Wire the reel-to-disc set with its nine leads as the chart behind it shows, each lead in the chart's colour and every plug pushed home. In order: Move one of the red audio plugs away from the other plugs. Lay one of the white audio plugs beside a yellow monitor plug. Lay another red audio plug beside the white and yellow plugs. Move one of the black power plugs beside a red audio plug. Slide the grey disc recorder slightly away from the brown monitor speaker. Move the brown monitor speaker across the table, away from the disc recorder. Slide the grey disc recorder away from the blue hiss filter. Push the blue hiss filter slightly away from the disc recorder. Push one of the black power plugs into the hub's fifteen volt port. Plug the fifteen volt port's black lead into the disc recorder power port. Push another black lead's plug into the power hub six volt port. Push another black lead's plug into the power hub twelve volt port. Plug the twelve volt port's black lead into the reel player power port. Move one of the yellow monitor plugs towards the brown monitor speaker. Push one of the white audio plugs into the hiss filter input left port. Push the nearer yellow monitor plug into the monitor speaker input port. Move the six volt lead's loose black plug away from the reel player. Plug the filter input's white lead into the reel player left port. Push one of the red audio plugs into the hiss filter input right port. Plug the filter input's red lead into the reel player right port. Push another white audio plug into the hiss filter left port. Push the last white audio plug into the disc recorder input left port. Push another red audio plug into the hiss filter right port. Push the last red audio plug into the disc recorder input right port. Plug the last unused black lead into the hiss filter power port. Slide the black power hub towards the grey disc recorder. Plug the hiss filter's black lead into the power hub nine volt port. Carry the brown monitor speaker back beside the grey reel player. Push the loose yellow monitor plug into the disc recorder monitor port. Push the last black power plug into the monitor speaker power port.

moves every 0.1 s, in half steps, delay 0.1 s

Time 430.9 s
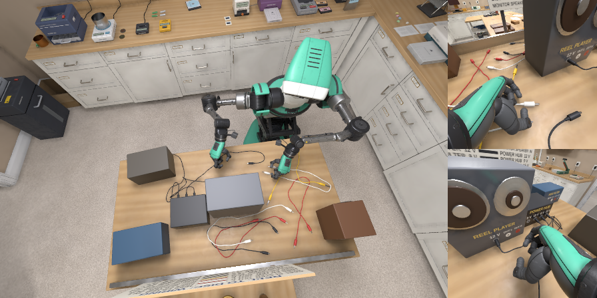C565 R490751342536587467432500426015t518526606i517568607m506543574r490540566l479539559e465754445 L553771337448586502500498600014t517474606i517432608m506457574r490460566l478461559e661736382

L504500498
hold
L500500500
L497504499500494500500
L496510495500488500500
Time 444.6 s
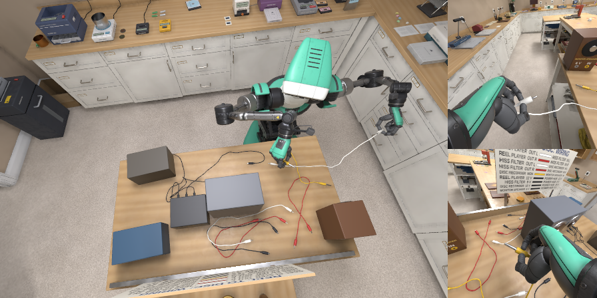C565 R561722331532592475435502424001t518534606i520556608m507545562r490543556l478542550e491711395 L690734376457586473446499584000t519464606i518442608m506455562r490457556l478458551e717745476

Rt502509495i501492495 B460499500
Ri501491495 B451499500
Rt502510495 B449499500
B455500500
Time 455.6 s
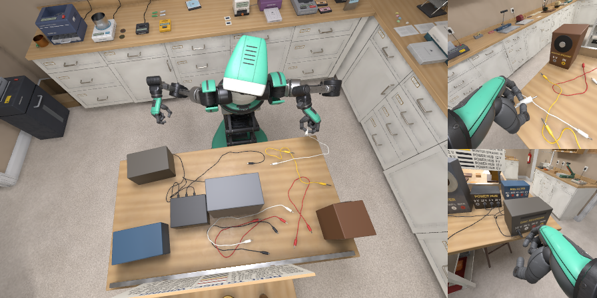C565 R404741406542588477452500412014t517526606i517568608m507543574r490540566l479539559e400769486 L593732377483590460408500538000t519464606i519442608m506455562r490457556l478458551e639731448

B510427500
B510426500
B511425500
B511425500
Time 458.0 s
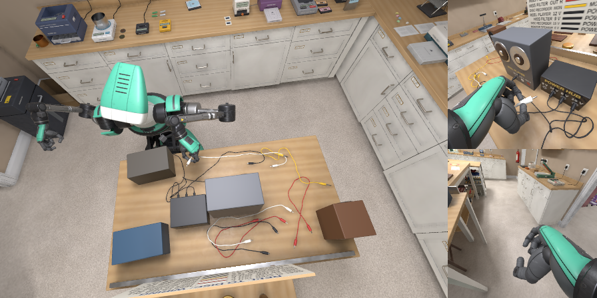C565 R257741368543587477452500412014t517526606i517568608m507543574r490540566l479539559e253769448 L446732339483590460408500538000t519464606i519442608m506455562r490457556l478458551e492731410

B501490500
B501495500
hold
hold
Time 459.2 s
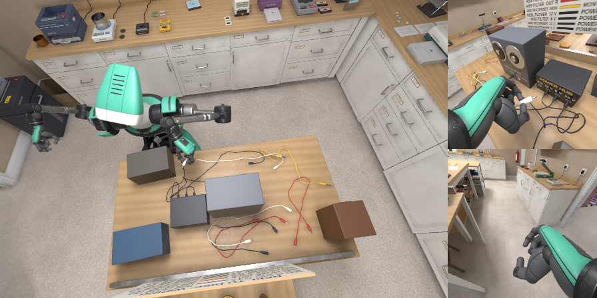C565 R252741367542588477452500412014t517526606i517568608m507543574r490540566l479539559e248769447 L441732337483590460408500538000t519464606i519442608m506455562r490457556l478458551e487731409

hold
hold
hold
hold
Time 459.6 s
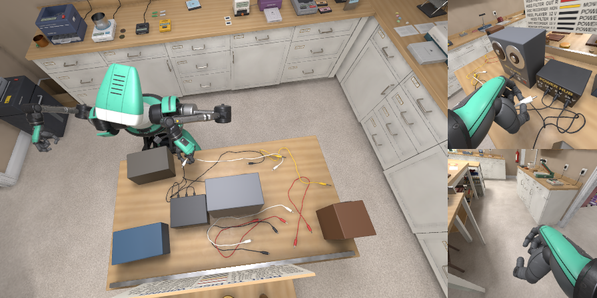C565 R252741367542588477452500412014t517526606i517568608m507543574r490540566l479539559e248769447 L442732337483590460408500538000t519464606i519442608m506455562r490457556l478458551e487731409

hold
L497500499
L492502492500498500500e496492491
L483506486500494500500e490478482
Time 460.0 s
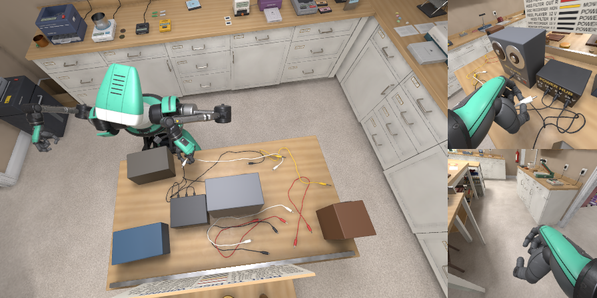C565 R252741367542588477452500412014t517526606i517568608m507543574r490540566l479539559e248769447 L441732337483590460408500538000t519464606i519442608m506455562r490457556l478458551e487731409

L471510473502488499500e481460467
L460512463502482499500e472448451
L452514455502480499500e464444442
L449514454502480499500e456444440
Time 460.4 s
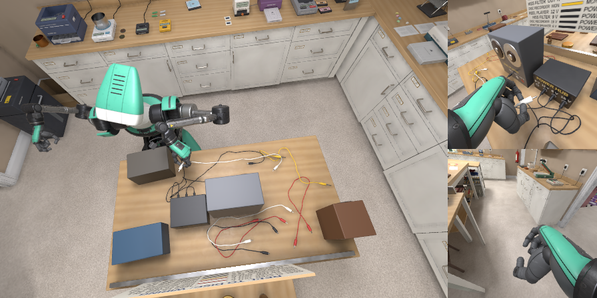C565 R252741367542588477452500412014t517526606i517568608m507543574r490540566l479539559e248769447 L435735331488590459404500529000t519464606i519442608m506455562r490457556l478458551e482721399

L450516456502480499500e453450442
L450516456500482500500e448458442
L449516454500482500500e445462443
L451518454503482501500e441466445
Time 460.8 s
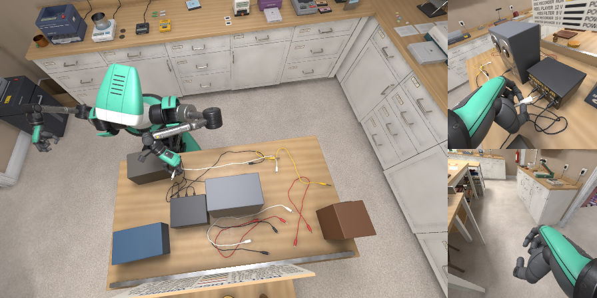C565 R252741367542588477452500412014t517526606i517568608m507543574r490540566l479539559e248769447 L426738322493591459401500517000t519464606i519442608m506455562r490457556l478458551e474713389

L457522451503482501500e438464453
L462526449503482501500e436462463
L467528449502482499500e434468464
L467530449504482500500e434476464
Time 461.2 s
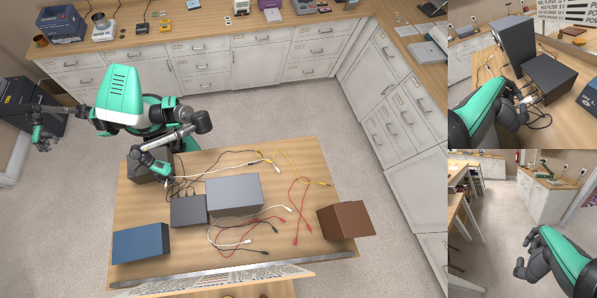C565 R252741367542588477452500412014t517526606i517568608m507543574r490540566l479539559e248769447 L416744311500592461400500501000t519464606i519442608m506455562r490457556l478458551e458704377

L467528449503482501500e431482462
L469528448503484501500e432494460
L469528448503484501500e429496463
L469528450503484501500e431502467
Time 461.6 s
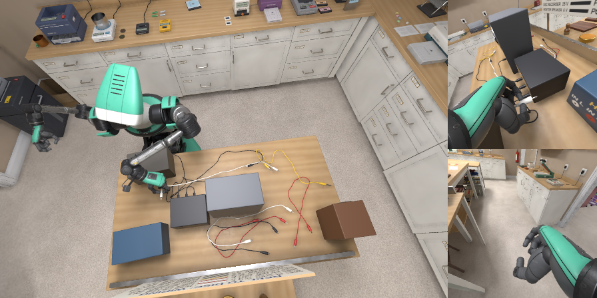C565 R252741367542588477452500412014t517526606i517568608m507543574r490540566l479539559e248769447 L410749301504593463401500490000t519464606i519442608m506455562r490457556l478458551e447702371

L475522463500488500500e447508473
L484514474500492500500
L493504488
hold
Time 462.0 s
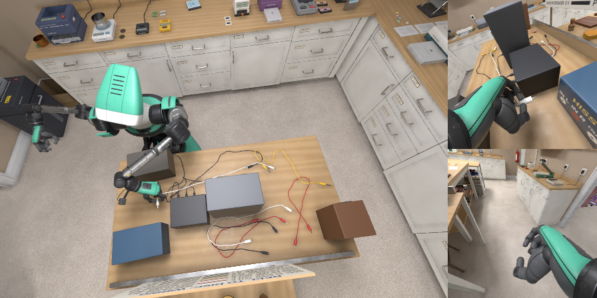C565 R252741367542588477452500412014t517526606i517568608m507543574r490540566l479539559e248769447 L405753293507593465402500481000t519464606i519442608m506455562r490457556l478458551e435703365

hold
Lt503479485i506523481
hold
L492496501500502500500
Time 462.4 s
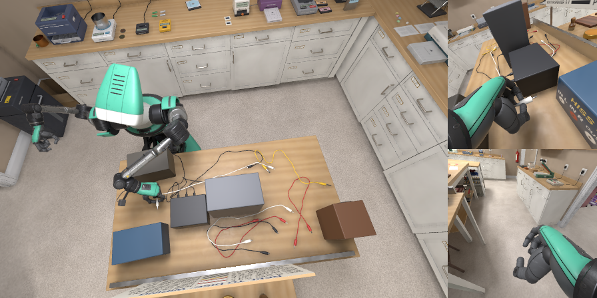C565 R252741367542588477452500412014t517526606i517568608m507543574r490540566l479539559e248769447 L405754292507593465402500480000t519464606i518443608m506455562r490457556l478458551e435704365

L481492502500506500500
L464488503500512500500
L449484503500516500500
L441482504500518500500
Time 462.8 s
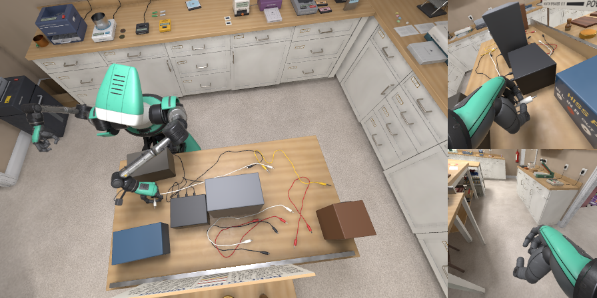C565 R252741367542588477452500412014t517526606i517568608m507543574r490540566l479539559e248769447 L400752293505593464401500486000t519464606i518443608m506455562r490457556l478458551e431703364

L439482505500518500500e468488501
L437482506500520500500
L437482506500520500500
L438484503501518502500
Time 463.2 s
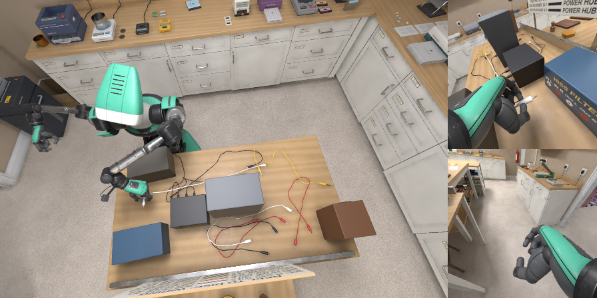C565 R252741367542588477452500412014t517526606i517568608m507543574r490540566l479539559e248769447 L388749293501593464400500498000t519464606i518443608m506455562r490457556l478458551e426701364

L437484501501518502500
L437486501498516501500
L437486501498514501500
L436484499500514500500
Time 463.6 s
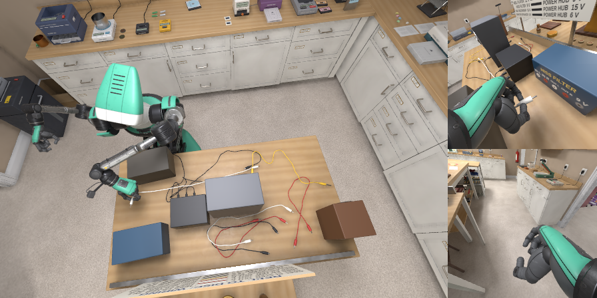C565 R252741367542588477452500412014t517526606i517568608m507543574r490540566l479539559e248769447 L373745294496593464401500512000t519464606i518443608m506455562r490457556l478458551e417701363

L436484499500514500500e459522487
L436486499498514501500e463526486
L438488499498514501500e459520492
L439486501498514501500e454508500
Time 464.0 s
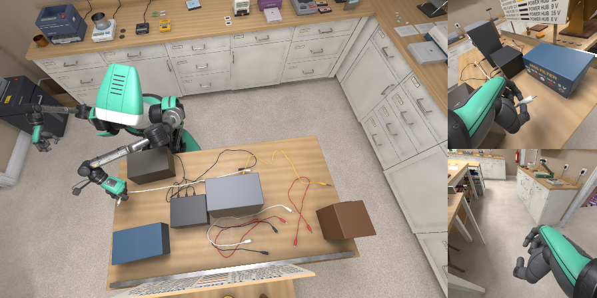C565 R252741367542588477452500412014t517526606i517568608m507543574r490540566l479539559e248769447 L361743294493594465402500520000t519464606i518443608m506455562r490457556l478458551e410705361

L442488502500512500500e452506506
L454490500500510500500
L470494500498508501500
L487496499
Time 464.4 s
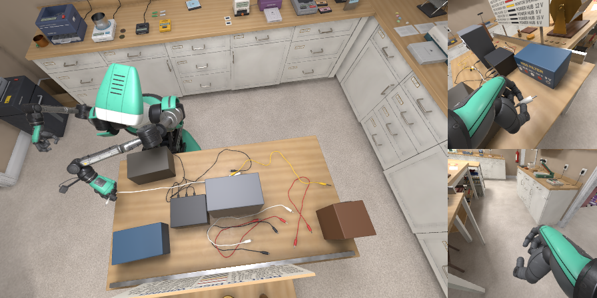C565 R252741367542588477452500412014t517526606i517568608m507543574r490540566l479539559e248769447 L349740294490594466404500529000t519464606i518443608m506455562r490457556l478458551e401706362

hold
hold
hold
hold
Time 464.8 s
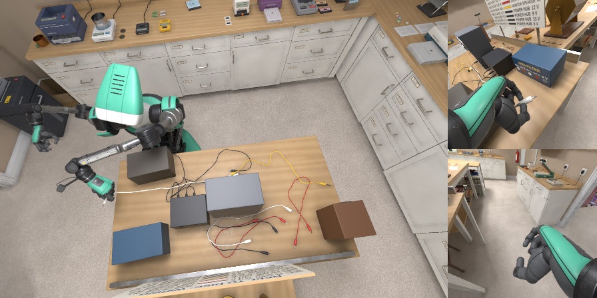C565 R252741367542588477452500412014t517526606i517568608m507543574r490540566l479539559e248769447 L347740293489593465405500530000t519464606i518443608m506455562r490457556l478458551e400706362

L513504501500496500500
L529510501502492499500
L552520499502486499500
L568526496502480499500
L579528496500478500500e557516481
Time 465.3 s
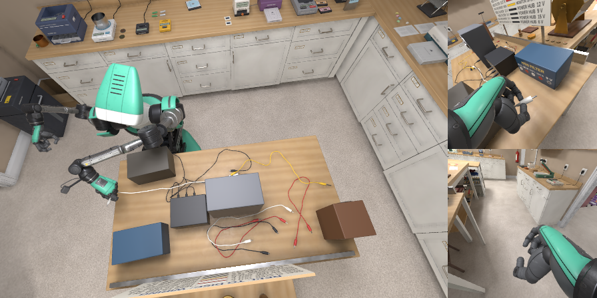C565 R252741367542587477452500412014t517526606i517568608m507543574r490540566l479539559e248769447 L353742293491593465403500525000t519464606i518443608m506455562r490457556l478458551e404707361

L583530496502476499500e556510489
L583532496502476499500e550490504
L583532496502476499500e542480512
L582532497502478499500e544492505
